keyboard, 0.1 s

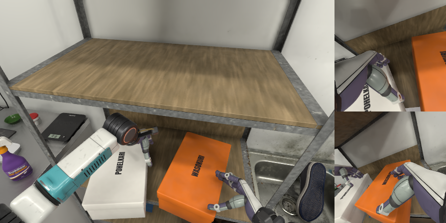R 152 551 303, -83 43 35, 36 -6 93, 93, tips 14 -10 122, 21 103 119, 4 105 123, -13 106 120, -28 101 98. L -66 552 450, 29 95 -14, 6 -17 -98, 93, tips 15 10 122, 21 -104 119, 4 -105 123, -12 -106 119, -28 -102 98. Camera 720, 0 62 78, 100 0 0

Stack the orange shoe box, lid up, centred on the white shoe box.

R> d3 f2 s1 j1 L> d4 f3 w2 e2
